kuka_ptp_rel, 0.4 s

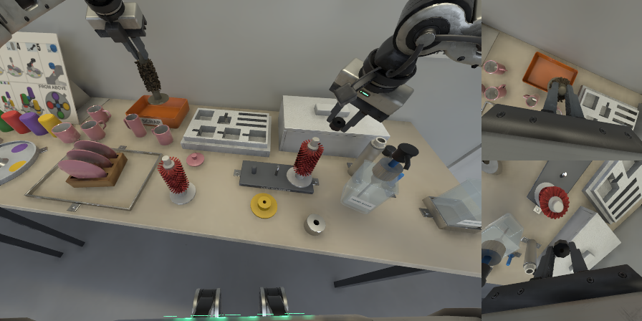R joints 108 60 -98 119 -94 84 -75, 441 -236 186, 31 -1 -95, 68 70 21, 29. L joints 101 27 -87 44 -98 77 19, 688 285 247, 45 1 -89, 4 -100 1, 15. Torso joints 415. Base. Head -1 50. Camera 117 -1 434, 64 -1 -76, -2 -100 0

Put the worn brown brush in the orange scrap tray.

R: GRIP(14.7)
L: PTP_REL {A1 -3.06, A2 -2.11, A3 -0.68, A4 -6.04, A5 -1.02, A6 -3.50, A7 0.67}
L: GRIP(0.0)
